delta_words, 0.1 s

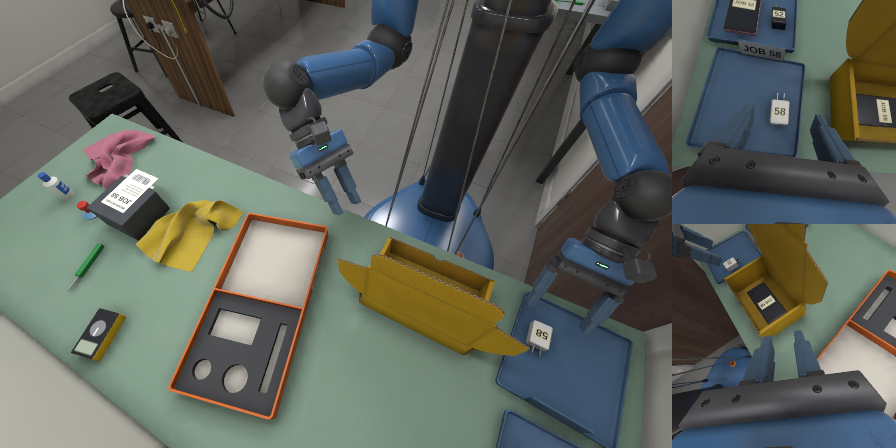R -10 474 341, 40 72 -57, -82 0 -58, 30. L 360 570 161, -36 76 -55, -84 0 54, 79. Base. Camera 650, -5 85 53, 100 6 0

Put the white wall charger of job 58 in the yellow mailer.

R right 0 L left 7 down 18 near 17 tipaway 1 tipright 1 close 27 B500500500
